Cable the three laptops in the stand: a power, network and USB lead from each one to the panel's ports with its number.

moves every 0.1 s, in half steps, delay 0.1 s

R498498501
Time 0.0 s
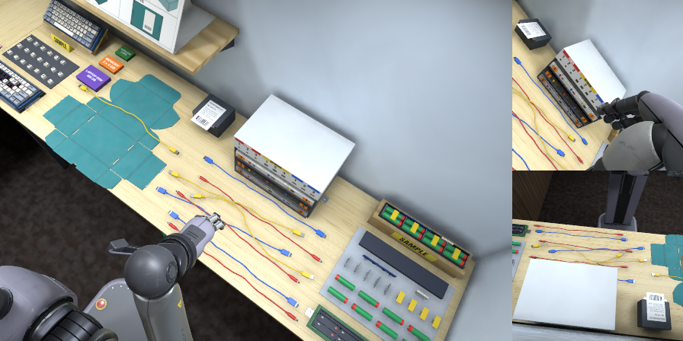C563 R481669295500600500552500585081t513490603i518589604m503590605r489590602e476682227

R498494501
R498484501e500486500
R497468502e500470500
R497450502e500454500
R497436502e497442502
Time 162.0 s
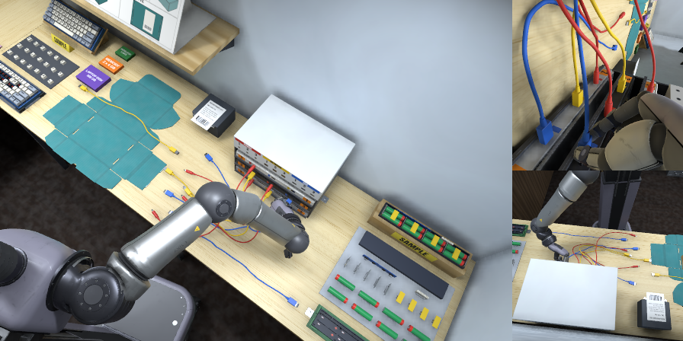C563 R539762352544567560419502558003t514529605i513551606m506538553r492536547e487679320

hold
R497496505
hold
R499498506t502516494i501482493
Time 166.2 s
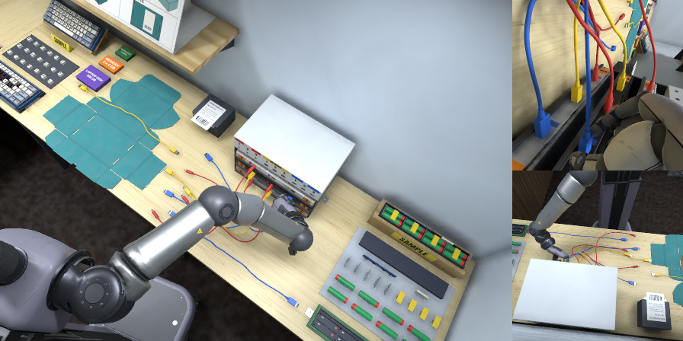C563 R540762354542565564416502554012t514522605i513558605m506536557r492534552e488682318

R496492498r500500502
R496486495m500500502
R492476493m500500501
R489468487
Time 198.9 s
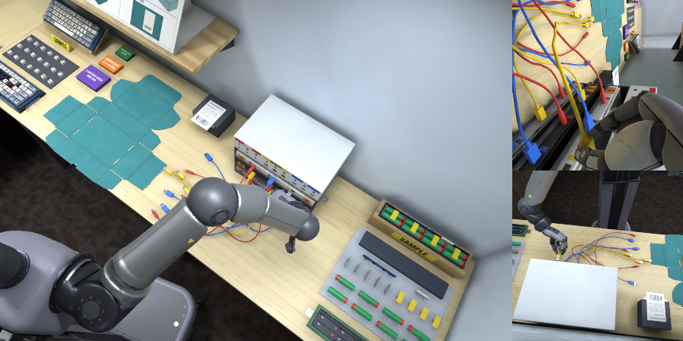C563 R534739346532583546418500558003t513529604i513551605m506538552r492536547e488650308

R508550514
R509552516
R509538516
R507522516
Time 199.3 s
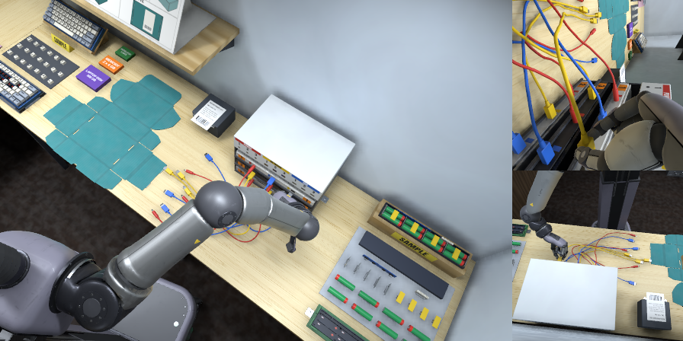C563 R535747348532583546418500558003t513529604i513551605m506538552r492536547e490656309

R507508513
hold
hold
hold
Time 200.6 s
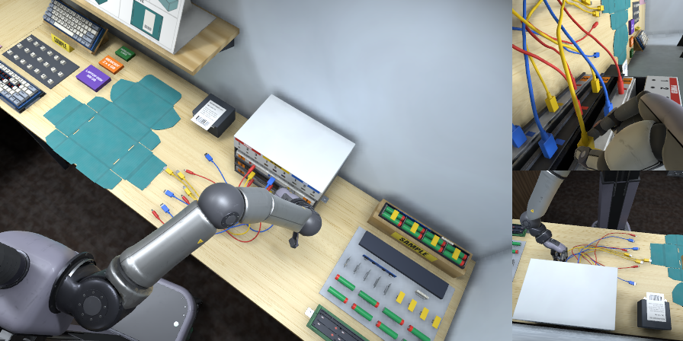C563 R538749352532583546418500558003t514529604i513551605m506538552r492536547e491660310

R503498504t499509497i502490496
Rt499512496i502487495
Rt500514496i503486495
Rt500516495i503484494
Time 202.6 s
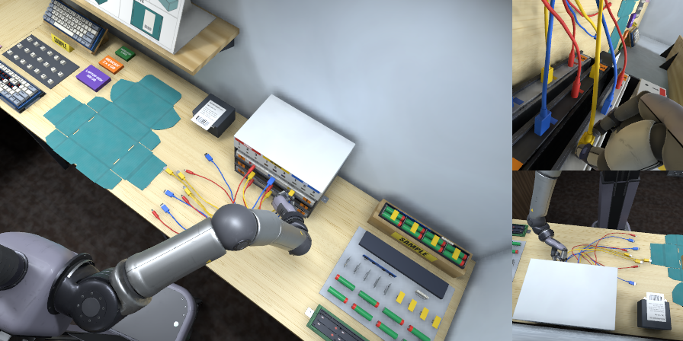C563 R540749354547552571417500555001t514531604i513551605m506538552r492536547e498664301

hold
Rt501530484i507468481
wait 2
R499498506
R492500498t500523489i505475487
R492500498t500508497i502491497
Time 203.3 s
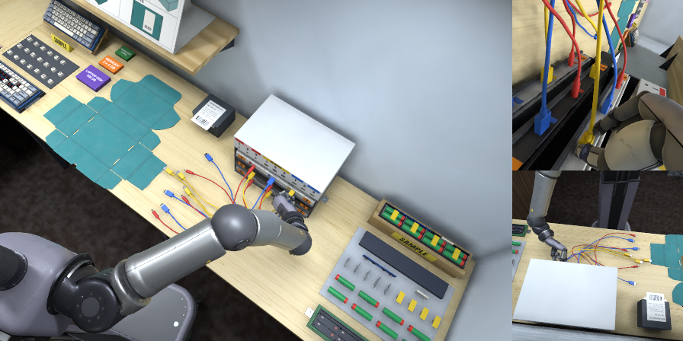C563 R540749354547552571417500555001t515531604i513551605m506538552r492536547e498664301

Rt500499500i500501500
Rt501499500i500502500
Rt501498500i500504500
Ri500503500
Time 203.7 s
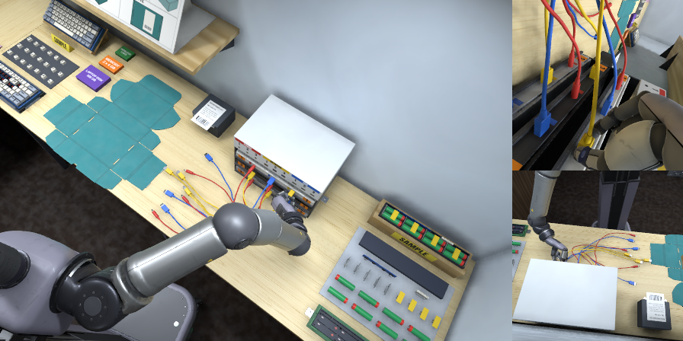C563 R539749353547552571417500555004t514528604i513552605m506538552r492536547e498663301

hold
Ri500499500
hold
R496492498
R496486495t501500499
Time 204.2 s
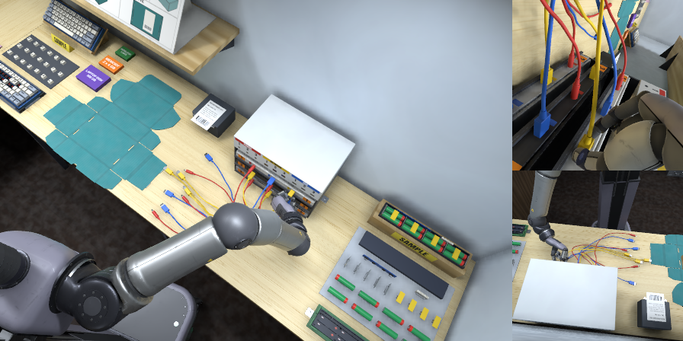C563 R539749353547552571417500555007t514526604i513554605m506538552r492536547e498663301

R492476493t500500499
R489468487
R485460482
R480456475t499496501i499503500m500499503r500499503
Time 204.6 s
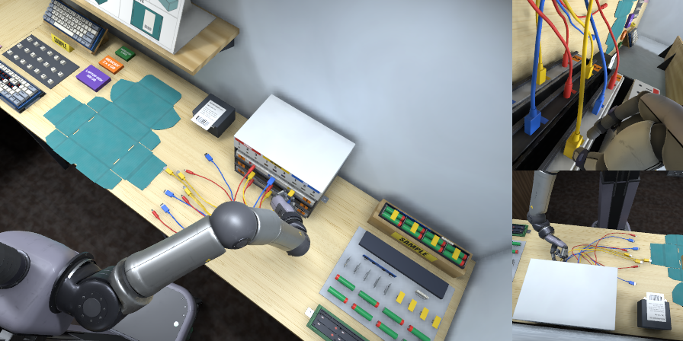C563 R538746352547552571417500555007t515526603i513553605m506538552r492536547e498660301

R476454469t498495501m500500505r500498505
R471452461i499504500m500500505r500498506
R466442454m500500502r500499505
R459434446m500498504r500500504
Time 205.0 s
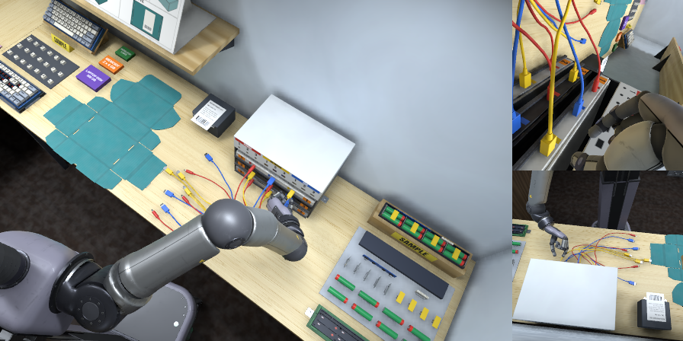C563 R534738347547552571417500555013t513522604i513557605m506538557r492534552e495652299

R458430443
R457432445m499500504
R464440453m500500502
R470452463e473458478
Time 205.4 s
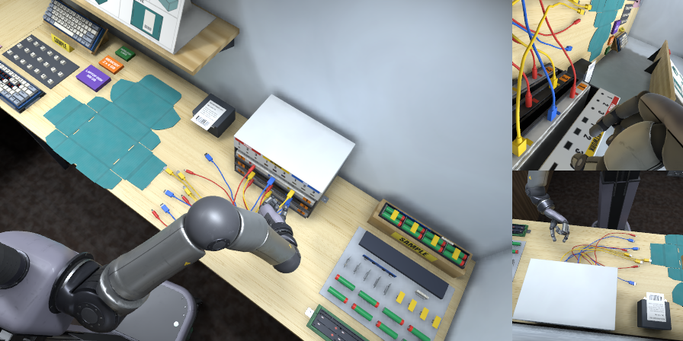C563 R528727337548552571417500555013t513521604i512558605m505536561r492534555e489640295

R481470476m500500501
hold
hold
hold
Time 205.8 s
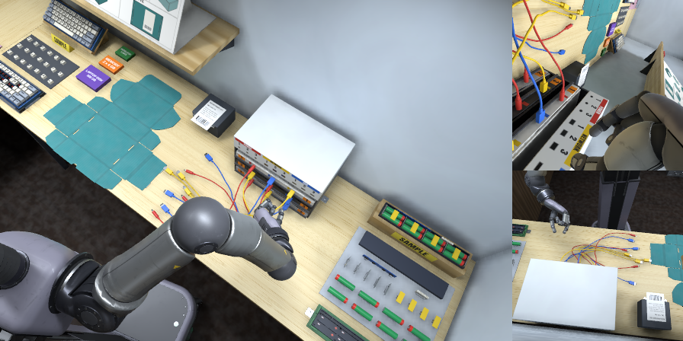C563 R525722333547552571417500555013t513521604i512558605m505536562r492534555e486635292

hold
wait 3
R498500504
hold
hold
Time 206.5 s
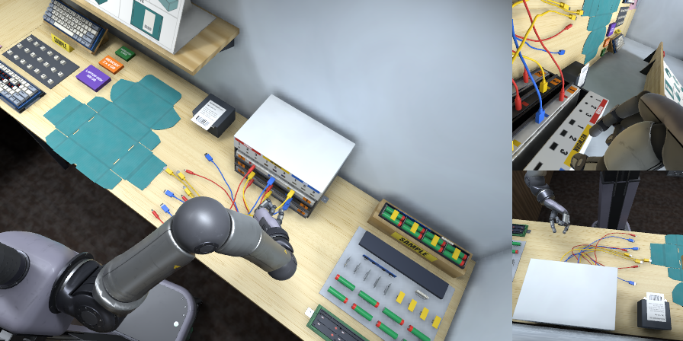C563 R525722333547552571417500555013t513521604i512558605m505536562r492534555e486635292

R497498501
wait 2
R496498503
R493502512503504506500
R484508532506512517500
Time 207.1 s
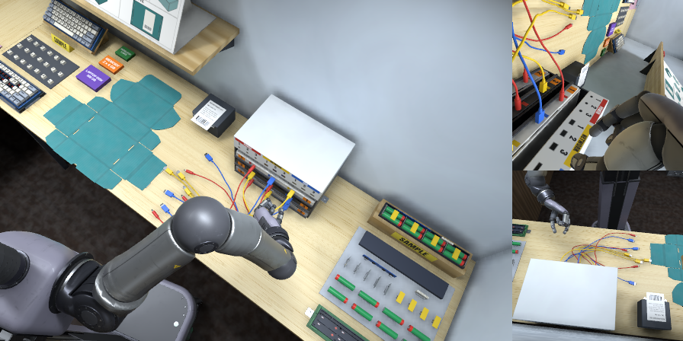C563 R525722334547552571417500555013t513521604i512558605m505536562r492534555e486635292

R472514555509522533500e504510514
R457522579511534550500e502514522
R437528598511542568500e502518529
R418534608510550585500e503522531
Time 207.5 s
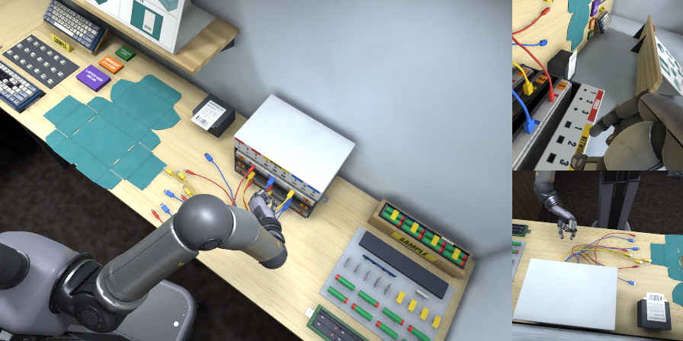C563 R520725344546557568427481566013t513521604i512558605m505536562r492534555e486636294

R396538609510556602500e501524535
R376542605507560616500e501528535
R356544596502560625500e500528537
R341542581497560631500e500530537
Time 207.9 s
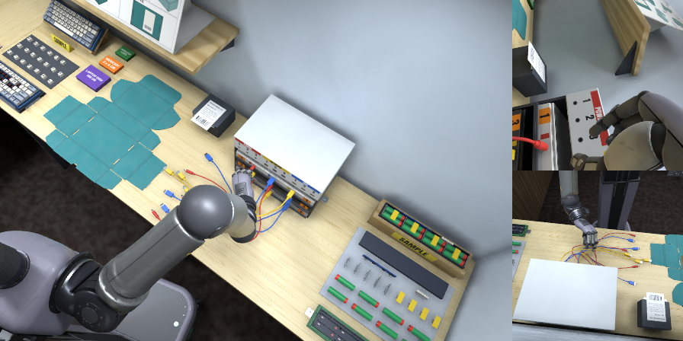C563 R503733362526576559474447581013t513521604i512558605m505536562r492534555e486640300

R331536562489556631500e497526535
R330530543484552628500
R334520527480548619500
R351512514479542605500
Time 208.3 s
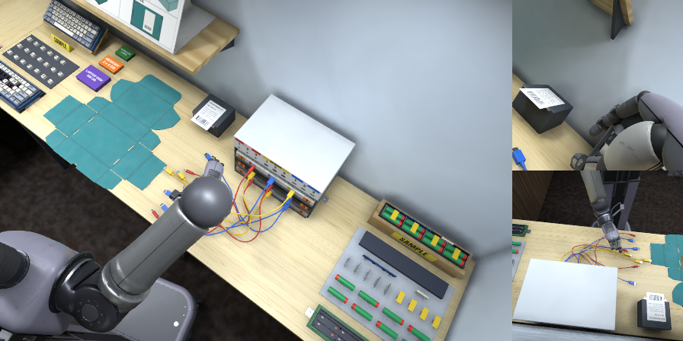C563 R477739371488584553533453582013t513521604i512558605m505536562r492534555e486644306

R372506505479534587500
R401502498482524566500
R431500496488516543500
R463498498492508523500
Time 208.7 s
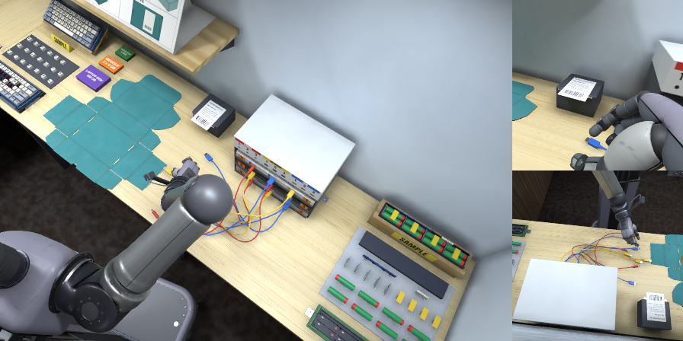C563 R452740373454573549568494573013t513521604i512558605m505536562r492534555e486648308

hold
hold
hold
R501526503
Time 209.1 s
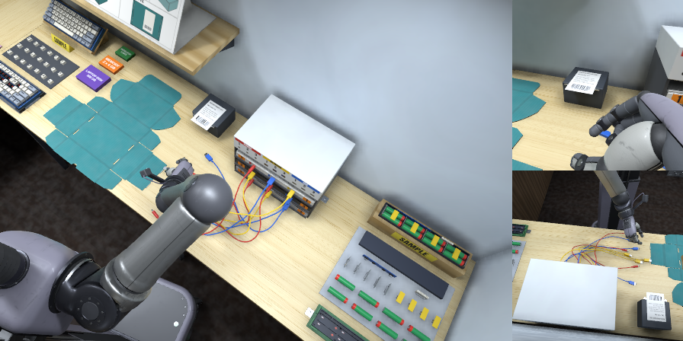C563 R449740372450571549570500572013t513521604i512558605m505536562r492534555e486648309

R503554506
R506588510
R508606514
R508616514
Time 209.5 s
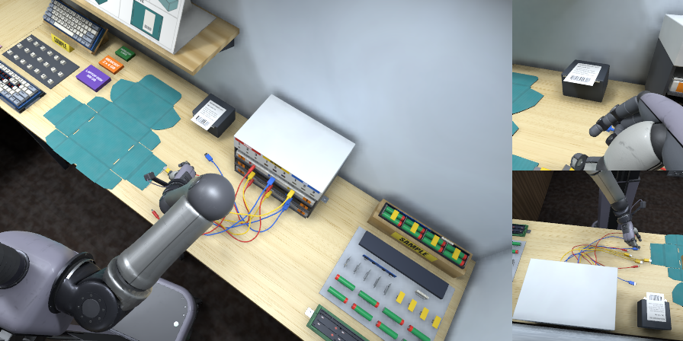C563 R450747373450571549570500572013t513521604i512558605m505536562r492534555e487655313

R507614513
R506600510
R503580506
R503548504
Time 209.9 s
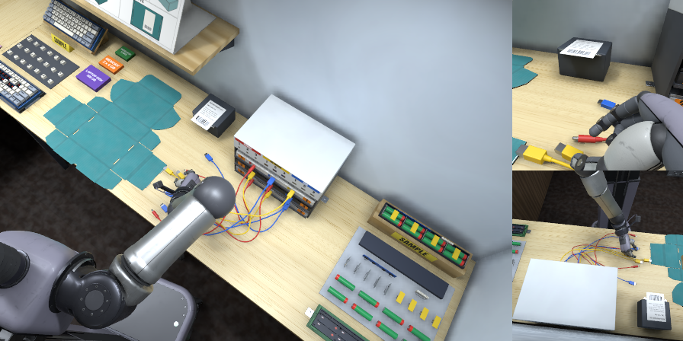C563 R452766376450571549570500572013t513521604i512558605m505536562r492534555e487672319

hold
R499506502
hold
hold
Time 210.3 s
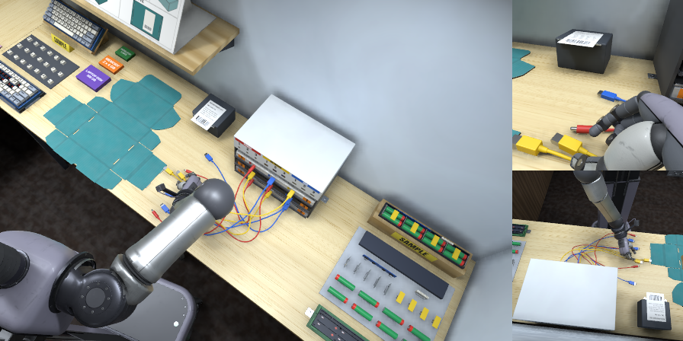C563 R452773376450571549570500572013t513521604i512558605m505536562r492534555e487677320

hold
R492508514500504500500t500502500i501498500
R489518528500506500500t501513497i502487497m500500499r500500499
R490524531500508500500t500503500i500498500m500500501r500500501
R491524525t501515496i502486496m500500499r500500499
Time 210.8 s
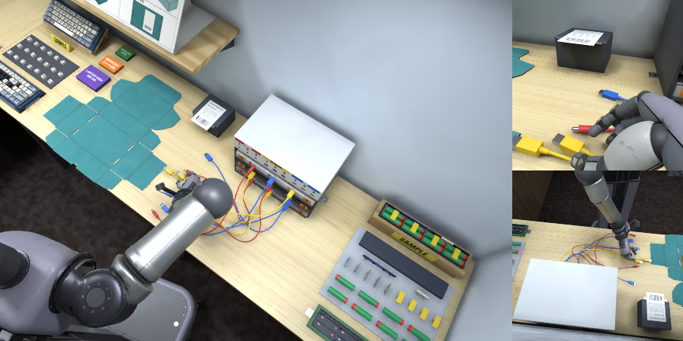C563 R451774378450571549571500571009t513524604i513555605m505536562r492534555e485679322

R495522513t499494502i499505502m500501501r500500501
R499518506
R502512505
R504506505t499495501
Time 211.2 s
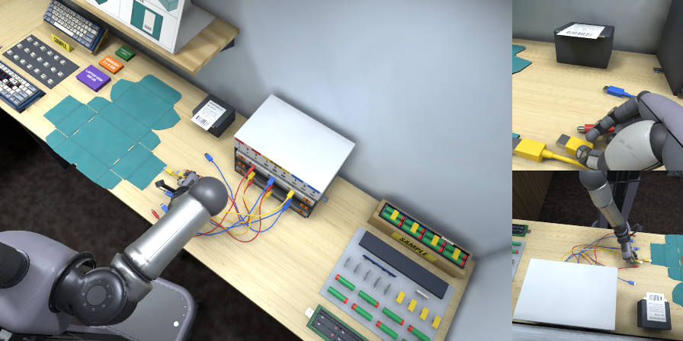C563 R451778382452571551572500569005t513527604i513552605m505537562r492534555e483683324

R505504507t500498500
R506502506
R503504504
R500506500t500501500
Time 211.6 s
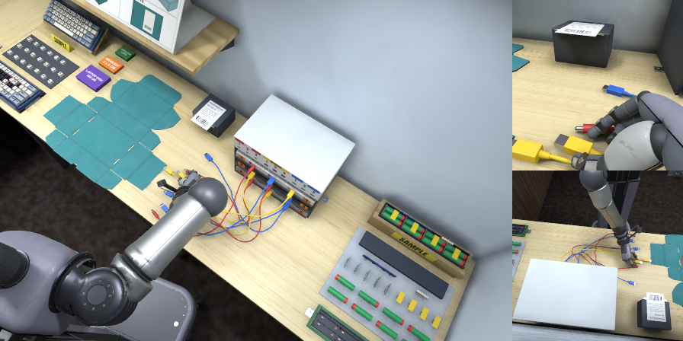C563 R452779383452571551572500569011t513522605i513555605m505537562r492534556e483684324

hold
hold
hold
Rt498501500
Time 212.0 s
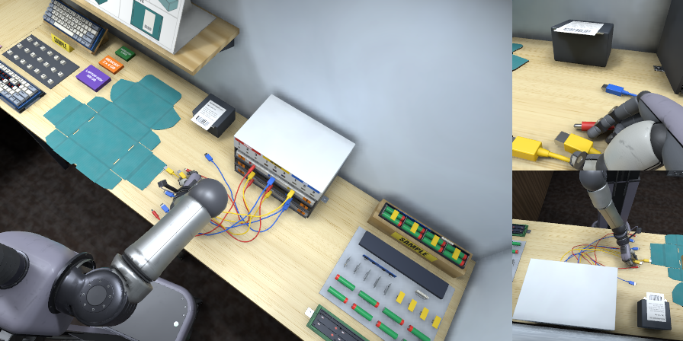C563 R452780383452571551572500569011t514522605i513555605m505537562r492534556e483684324

hold
R497500501t497501500
R497496501t497501499
R498496504t496501499
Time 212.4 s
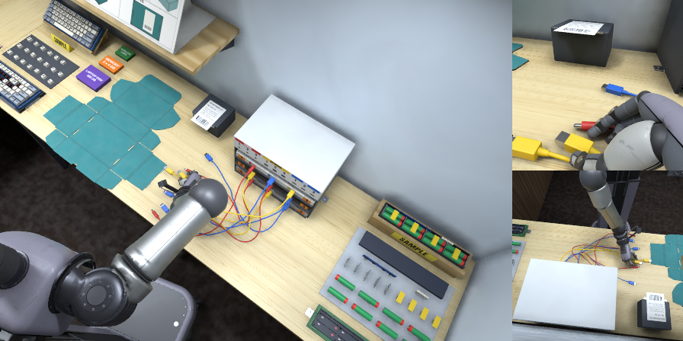C563 R452780383451571551572500569011t514523605i513555606m505537562r492534556e483684324

R501496503
R503498504
R504500502
R502504501
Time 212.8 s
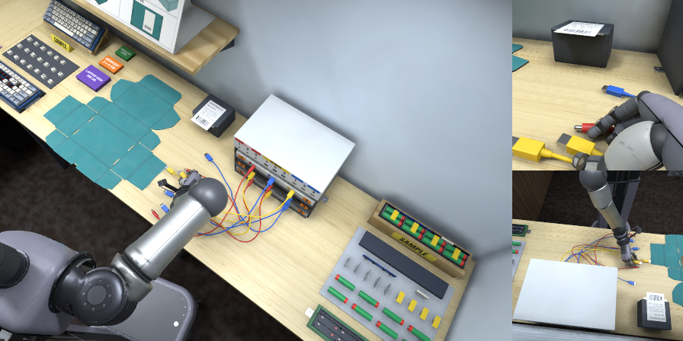C563 R452779383452571551572500569011t512523604i513555605m505537562r492534556e483684324

R500506500
hold
R499504502
hold
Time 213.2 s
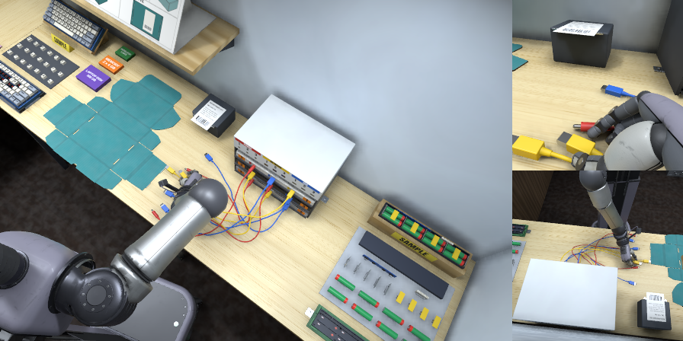C563 R453780383451571551572500569011t513523604i513555605m505537562r492534556e483684324

hold
Rt499504500i500495500
hold
Ri500494500
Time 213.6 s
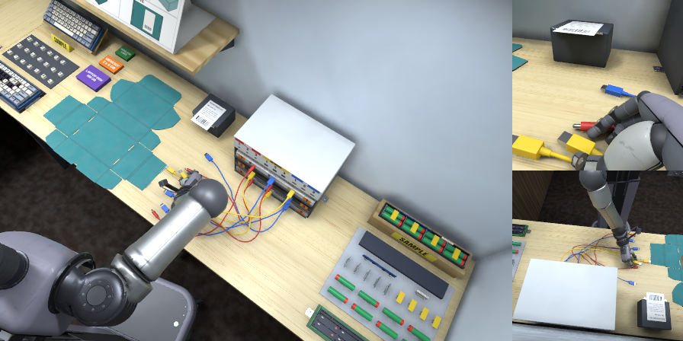C563 R453780383451571551572500569010t513523604i513555606m505537562r492534556e483684324

Rt499504500i501494500
Rt499505500i501494500
Rt499503500i501496500
Rt500510497i502489496m500499499r500500499
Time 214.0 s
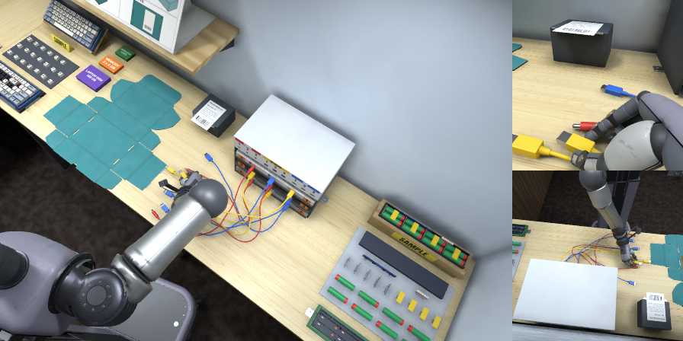C563 R453780383451571551572500569006t514524605i513549606m505537562r492534556e483684324

Rt500520494i503480492m500500497r500500497
Rt501526490i504475488
Rm500500497
R498500504m500500497r500500498
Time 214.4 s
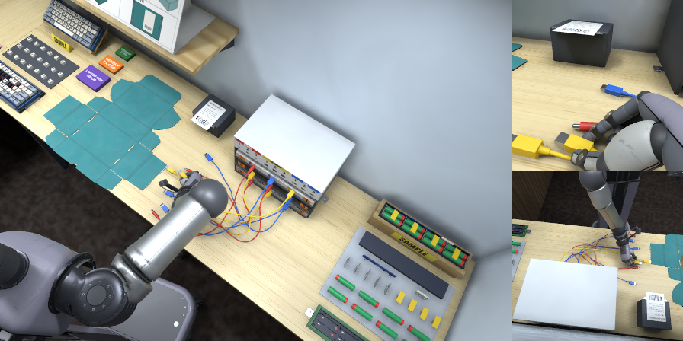C563 R453780383451571550572500569004t515525605i515546606m505537560r492534553e483684324

R498496504r500500498
R498490504m500500497r500500498
R497484501
R498478499i504476488m500500498r500500498
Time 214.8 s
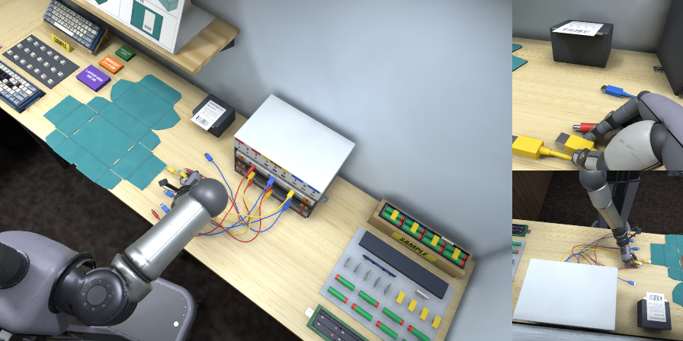C563 R453779383452571550572500569004t514525605i514546606m505537557r492534551e483684324

R498472499t502525490m500500498r500500498
R498468499
R498476499m500500498r500501498
R498486499
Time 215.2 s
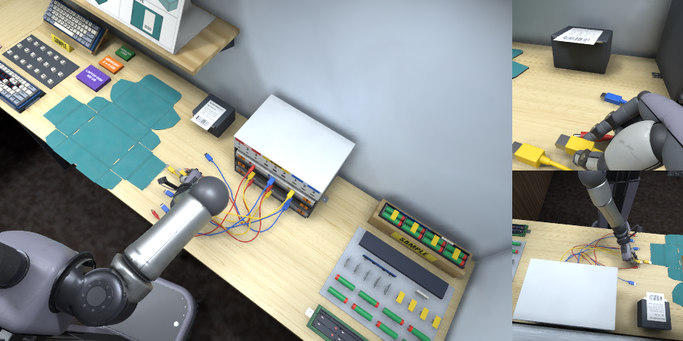C563 R453775383452571551572500569003t512526605i514546606m505537555r492534549e483680323

hold
hold
R498496499500502500500m500501499r500501499
R510486494500510500500
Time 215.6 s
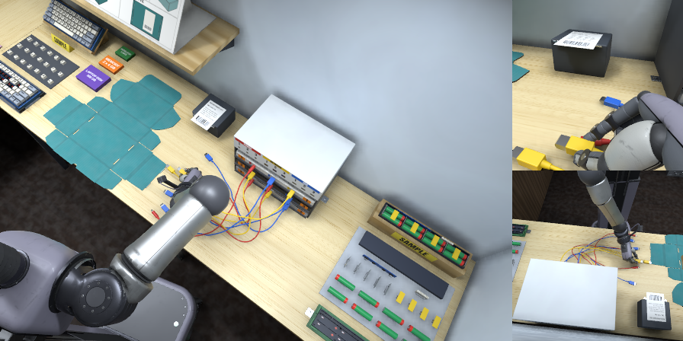C563 R453774383452571551572500569003t512526605i514546606m505537553r492535548e484679323

R523472487500520500500
R539458483500530500500
R549450477500538500500
R556446474501544498500
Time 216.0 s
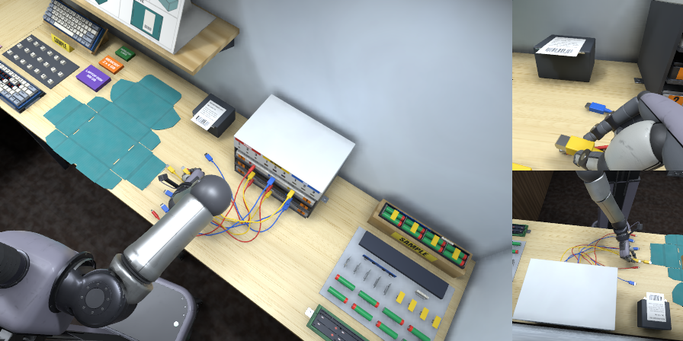C563 R457769382458571556580500560004t512526605i514546606m505538553r492536547e485675322

R559446471501546498500
R561446472500548500500
R563448473500548500500
R563450473500548500500
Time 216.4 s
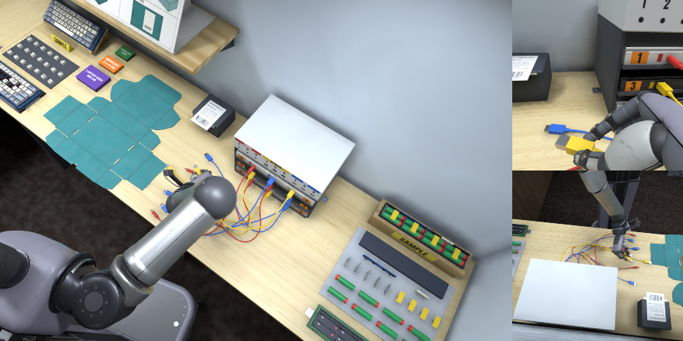C563 R467761378472571564592500540004t512526605i514546606m505538553r492536547e488668318

R565452474500548500500
R565454474500546500500
R566454472500546500500
R566456472498548499500
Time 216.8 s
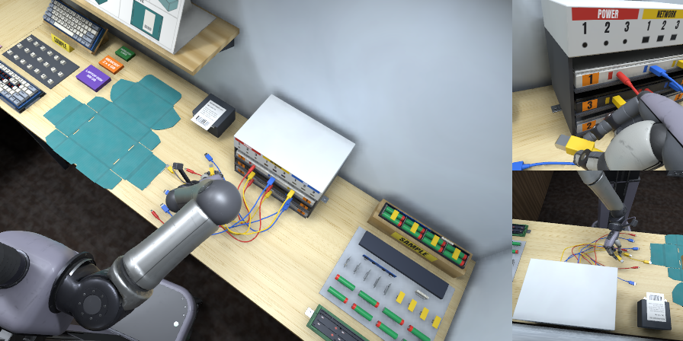C563 R479753374490571570599500513004t512526605i514546606m505538553r492536547e490662313

R566456472498548499500
R566456475500548500500
R566456475501548498500
R566456475501548498500
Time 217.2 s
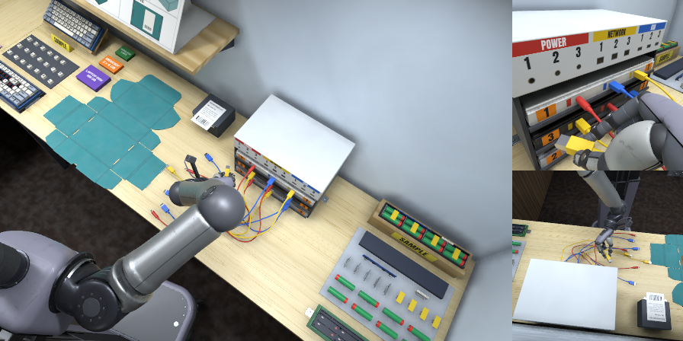C563 R492745369512571569598501482004t512526605i514546606m505538553r492536547e492658308

R566456475498546499500
R564458476498546499500
R560458478500544500500
R551464482500538500500
